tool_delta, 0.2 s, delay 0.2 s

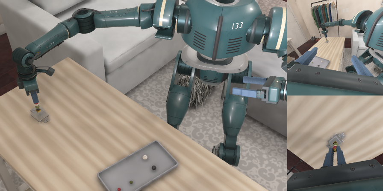R -431 1019 1020, 0 100 1, 35 1 -94, 12. L 313 784 846, -87 24 43, 49 33 80, 110. Base. Camera 1119, 0 70 71, 100 0 0

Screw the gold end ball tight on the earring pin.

R500499500500500605497 B500500500
